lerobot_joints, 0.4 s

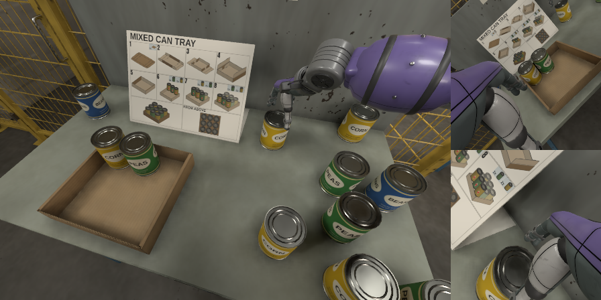R joints 103 64 -91 105 56 -57 52, 551 -285 974, 0 0 -100, 100 -2 0, 96, tips 15 -10 123, 24 102 126, 7 104 126, -10 40 66. L joints 145 103 -94 105 -66 91 144, 333 441 1158, 0 0 -100, -71 70 0, 96, tips 15 10 124, 24 -104 125, 6 -105 126, -10 -40 66. Torso joints 468. Base. Head -14 50. Camera 143 -19 1351, 62 -16 -77, -24 -97 0
{"right_j1.pos": 103.0, "right_j2.pos": 64.4, "right_j3.pos": -91.2, "right_j4.pos": 104.7, "right_j5.pos": 55.5, "right_j6.pos": -56.7, "right_j7.pos": 52.3, "right_grip.pos": 100, "right_thumb_x.pos": 14.6, "right_thumb_y.pos": -10.0, "right_thumb_z.pos": 123.5, "right_index_x.pos": 23.8, "right_index_y.pos": 101.9, "right_index_z.pos": 125.6, "right_middle_x.pos": 6.6, "right_middle_y.pos": 104.1, "right_middle_z.pos": 125.6, "right_ring_x.pos": -10.2, "right_ring_y.pos": 40.2, "right_ring_z.pos": 65.6, "left_j1.pos": 144.6, "left_j2.pos": 103.1, "left_j3.pos": -93.7, "left_j4.pos": 104.6, "left_j5.pos": -65.8, "left_j6.pos": 90.5, "left_j7.pos": 143.6, "left_grip.pos": 100, "left_thumb_x.pos": 14.9, "left_thumb_y.pos": 10.2, "left_thumb_z.pos": 123.6, "left_index_x.pos": 24.1, "left_index_y.pos": -103.7, "left_index_z.pos": 125.0, "left_middle_x.pos": 6.2, "left_middle_y.pos": -104.6, "left_middle_z.pos": 125.5, "left_ring_x.pos": -9.8, "left_ring_y.pos": -40.1, "left_ring_z.pos": 65.6, "t1.pos": 467.6, "forward.pos": 0.0, "left.pos": 0.0, "turn_left.pos": 0.0, "pan.pos": -14.0, "tilt.pos": 50.0}

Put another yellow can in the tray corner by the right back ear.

{"right_j1.pos": 100.1, "right_j2.pos": 63.8, "right_j3.pos": -91.6, "right_j4.pos": 103.7, "right_j5.pos": 52.6, "right_j6.pos": -54.2, "right_j7.pos": 53.9, "right_grip.pos": 100, "right_thumb_x.pos": 14.6, "right_thumb_y.pos": -10.3, "right_thumb_z.pos": 124.1, "right_index_x.pos": 24.0, "right_index_y.pos": 103.6, "right_index_z.pos": 125.0, "right_middle_x.pos": 6.6, "right_middle_y.pos": 104.2, "right_middle_z.pos": 125.6, "right_ring_x.pos": -10.3, "right_ring_y.pos": 40.6, "right_ring_z.pos": 65.0, "left_j1.pos": 144.6, "left_j2.pos": 103.1, "left_j3.pos": -93.7, "left_j4.pos": 104.6, "left_j5.pos": -65.7, "left_j6.pos": 90.5, "left_j7.pos": 143.6, "left_grip.pos": 100, "left_thumb_x.pos": 15.0, "left_thumb_y.pos": 10.0, "left_thumb_z.pos": 123.8, "left_index_x.pos": 23.4, "left_index_y.pos": -104.0, "left_index_z.pos": 124.9, "left_middle_x.pos": 6.1, "left_middle_y.pos": -104.6, "left_middle_z.pos": 125.5, "left_ring_x.pos": -9.8, "left_ring_y.pos": -39.9, "left_ring_z.pos": 64.9, "t1.pos": 467.6, "forward.pos": 0.0, "left.pos": 0.1, "turn_left.pos": 0.0, "pan.pos": -14.0, "tilt.pos": 50.0}
